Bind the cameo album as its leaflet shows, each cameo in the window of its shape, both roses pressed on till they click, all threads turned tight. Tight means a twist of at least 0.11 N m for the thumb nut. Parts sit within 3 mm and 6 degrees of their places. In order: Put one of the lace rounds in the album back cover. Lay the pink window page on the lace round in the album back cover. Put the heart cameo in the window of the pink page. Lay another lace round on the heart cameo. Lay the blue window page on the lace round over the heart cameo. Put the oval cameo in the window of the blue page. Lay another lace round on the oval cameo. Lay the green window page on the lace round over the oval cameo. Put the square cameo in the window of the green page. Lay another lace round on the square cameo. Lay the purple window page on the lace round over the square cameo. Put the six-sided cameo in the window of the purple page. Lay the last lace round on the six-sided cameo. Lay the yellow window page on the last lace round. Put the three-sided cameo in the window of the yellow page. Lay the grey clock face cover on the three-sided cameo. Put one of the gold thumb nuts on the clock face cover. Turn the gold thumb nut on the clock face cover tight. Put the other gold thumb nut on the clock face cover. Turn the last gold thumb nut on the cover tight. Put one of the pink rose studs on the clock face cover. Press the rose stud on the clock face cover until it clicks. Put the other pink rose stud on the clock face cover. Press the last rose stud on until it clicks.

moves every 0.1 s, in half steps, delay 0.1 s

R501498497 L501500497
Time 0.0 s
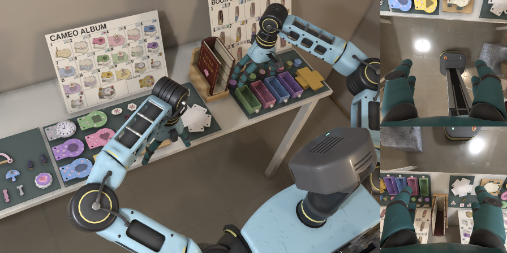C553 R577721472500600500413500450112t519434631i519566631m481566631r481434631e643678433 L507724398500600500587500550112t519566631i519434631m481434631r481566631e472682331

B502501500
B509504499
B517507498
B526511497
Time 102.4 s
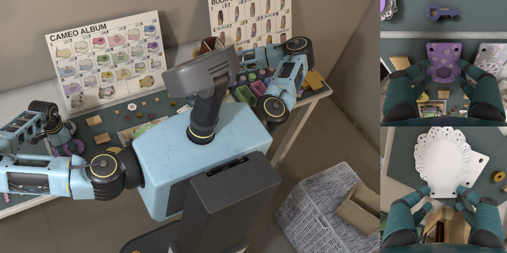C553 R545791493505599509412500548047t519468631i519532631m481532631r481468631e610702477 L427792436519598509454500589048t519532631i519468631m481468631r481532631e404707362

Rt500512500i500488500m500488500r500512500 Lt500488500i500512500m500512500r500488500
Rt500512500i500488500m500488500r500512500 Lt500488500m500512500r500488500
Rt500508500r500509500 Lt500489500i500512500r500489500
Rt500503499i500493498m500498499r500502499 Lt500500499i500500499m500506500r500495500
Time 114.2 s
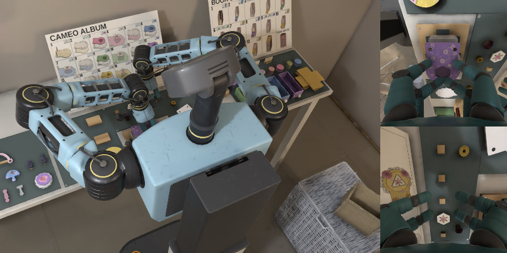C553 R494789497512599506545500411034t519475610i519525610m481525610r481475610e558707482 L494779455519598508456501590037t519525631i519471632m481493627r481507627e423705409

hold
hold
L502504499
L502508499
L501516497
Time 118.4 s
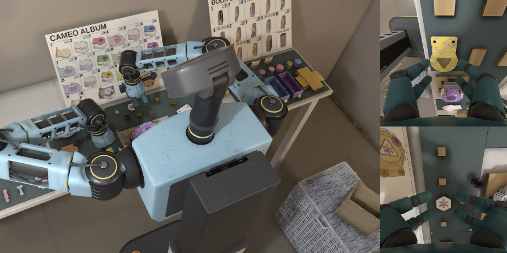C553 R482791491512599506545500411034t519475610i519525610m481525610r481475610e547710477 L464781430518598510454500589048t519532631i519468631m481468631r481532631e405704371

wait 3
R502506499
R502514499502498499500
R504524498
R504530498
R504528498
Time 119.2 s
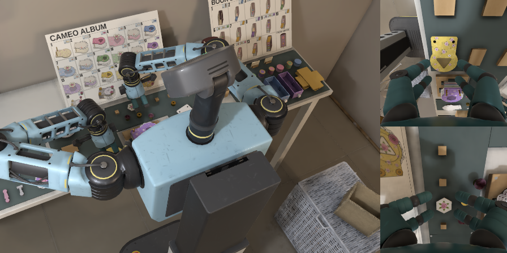C553 R482794491513599507546500411034t519475610i519525610m481525610r481475610e547711477 L464781430518598510454500589048t519532631i519468631m481468631r481532631e405704371

R504522498
R502512499
R502506499
hold
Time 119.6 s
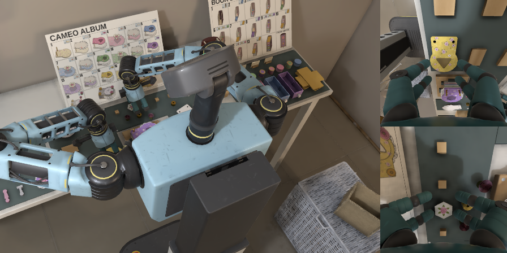C553 R482797491513599507546500411034t519475610i519525610m481525610r481475610e546714476 L464781430518598510454500589048t519532631i519468631m481468631r481532631e405704371

hold
hold
R504500498t500511499i500489499m500489499r500511499
hold
R504502498t500511499i500489499m500489499r500511499
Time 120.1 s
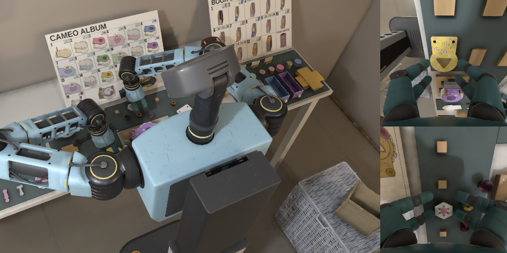C553 R482798491513599507546500411024t519480609i519521609m481521610r481480610e546714476 L464781430518598510454500589048t519532631i519468631m481468631r481532631e405704371

Rt500501499i500497498m500497498r500503498
R502502499t500500499i500498498m500494496r500506496
Rt500499499i500499498
hold
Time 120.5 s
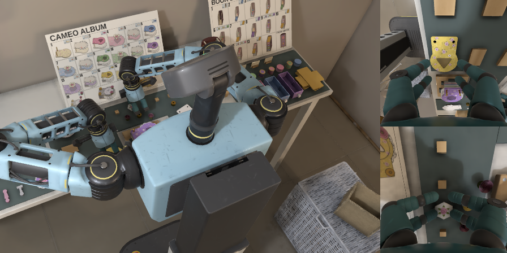C553 R482798491513599507546500411013t519485608i519514607m481519610r481482610e546714476 L464781430518598510454500589048t519532631i519468631m481468631r481532631e405704371

R502498499
R502486499
R504470498
R508446494
R517430485
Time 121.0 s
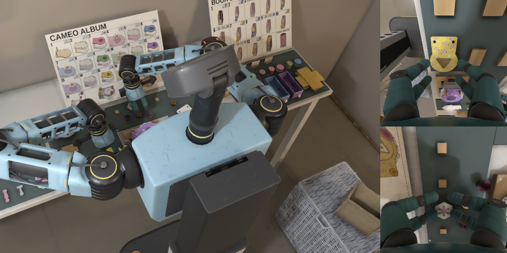C553 R482795491513599507546500411012t519485608i519514607m481519610r481482610e546713477 L464782430518598510454500589048t519532631i519468631m481468631r481532631e405704371

R541428466
R563440446
R583462429
R594480420497502499500
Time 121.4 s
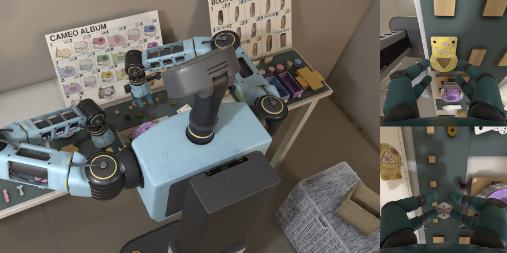C553 R489784485512599508546501411012t519485608i519514607m481519610r481482610e553706480 L464782430518598510454500589048t519532631i519468631m481468631r481532631e405704371

R599492415e573474517
R597498416
R589504422
R576510433
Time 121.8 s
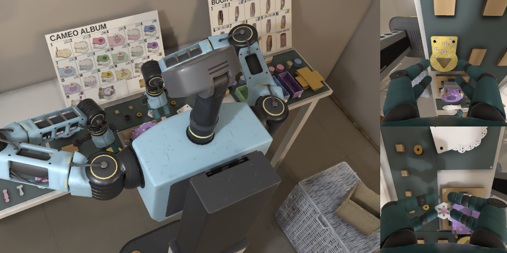C553 R504783472511599508546501411012t519485608i519514607m481519610r481482610e566701484 L464781430518598510454500589048t519532631i519468631m481468631r481532631e405704371

R555518453
R532522471
R515520486
hold
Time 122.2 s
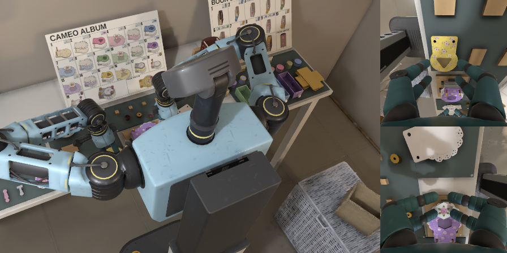C553 R513786465512599507546501411012t519485608i519514607m481519610r481482610e572701484 L464781430518598510454500589048t519532631i519468631m481468631r481532631e405704371

hold
hold
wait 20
R495500494
R486500489
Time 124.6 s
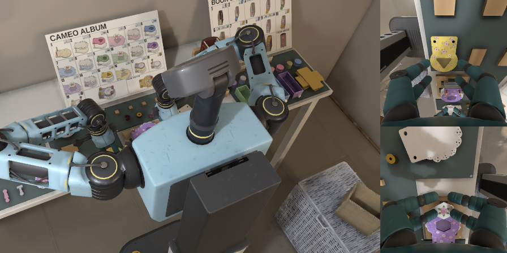C553 R513787464513599506546500411012t519485608i519514607m481519610r481482610e572701484 L464781430518598510454500589048t519532631i519468631m481468631r481532631e405704371

R471502483
R460504478
R453506477
R453506477
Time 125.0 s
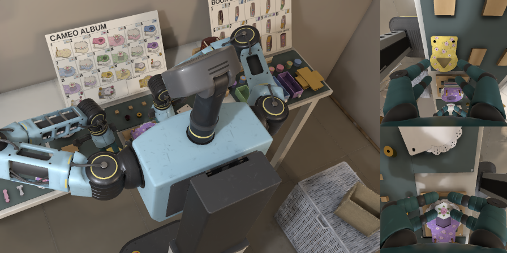C553 R509787462513599506546500411012t519485608i519514607m481519610r481482610e567702484 L464781430518598510454500589048t519532631i519468631m481468631r481532631e405704371

R464510482
R479514488
hold
R498506496
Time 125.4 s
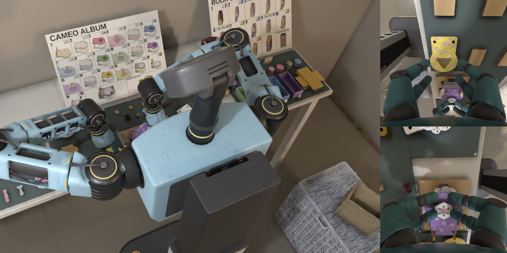C553 R502789459513599506546500411012t519485608i519514607m481519610r481482610e560705482 L464781430518598510454500589048t519532631i519468631m481468631r481532631e405704371

hold
hold
hold
hold
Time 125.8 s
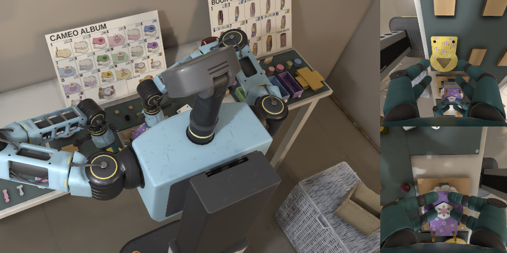C553 R502790459513599506546500411012t519485608i519514607m481519610r481482610e560705482 L464781430518598510454500589048t519532631i519468631m481468631r481532631e405704371

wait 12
R502500499t500499500i500501500m500495497r500505497
R503502501t500496501i500505502m500499498r500500498
Rt500492502i500510503m500505500r500495500
Rt500491502i500510503m500506500r500493500
Rm500506501
R502498499
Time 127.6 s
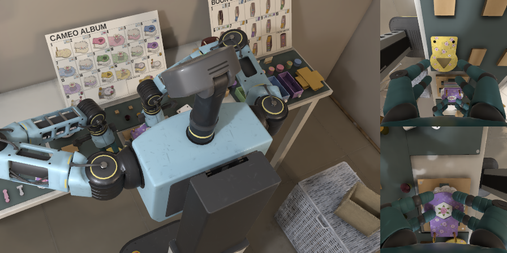C553 R502790459513599506546500411029t519477609i519522609m481522609r481477609e560705482 L464781430518598510454500589048t519532631i519468631m481468631r481532631e405704371

R502490499i500502500m500503500
R502478499r500498500
R504462498m500501500r500499500
R502452499r500500501
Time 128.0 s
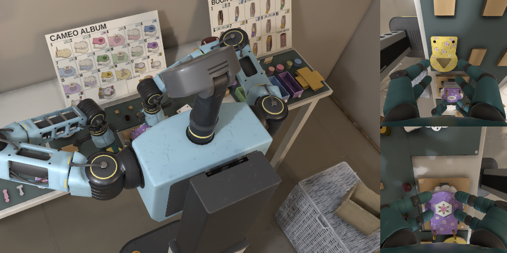C553 R502788459513599506546500411034t519475610i519525610m481525609r481475609e560705482 L464782430518598510454500589048t519532631i519468631m481468631r481532631e405704371

R501452497r500500501
R501462497r500501500e502476499
R502476499r500500499
hold
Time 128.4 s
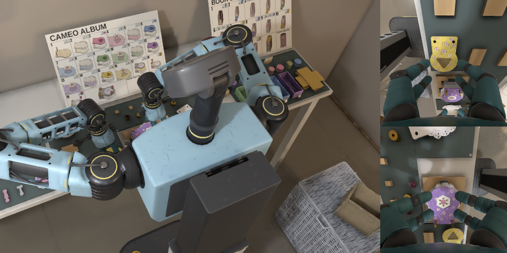C553 R502781459512599506546500411034t519475610i519525610m481525609r481475610e561701483 L464781430518598510454500589048t519532631i519468631m481468631r481532631e405704371

L502500499
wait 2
Rt500498502i500502502m500502502r500498503
Rt500490512i500510512m500510512r500489513
Rt500476519i500525520m500525520r500475520
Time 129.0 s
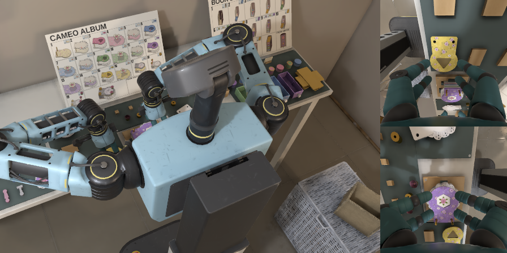C553 R502780459513599506546500411035t519475610i519525610m481526610r481475610e561699483 L464782430518598510454500589048t519532631i519468631m481468631r481532631e405704371

Rt500469517i500534518m500534518r500466518
Rt500471509i500529510m500529510r500471510
Ri500519503m500519503r500481503
Rt500492500
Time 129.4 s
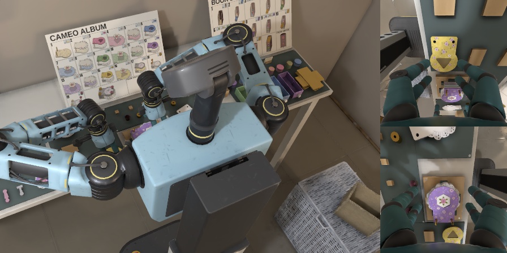C553 R502780459513599506546500411099t519442631i519557631m481557631r481443631e561699483 L464782430518598510454500589048t519532631i519468631m481468631r481532631e405704371

hold
hold
R509500509499512503500t500513500i500488500m500488500r500512500
R518500522498526505500t500513500
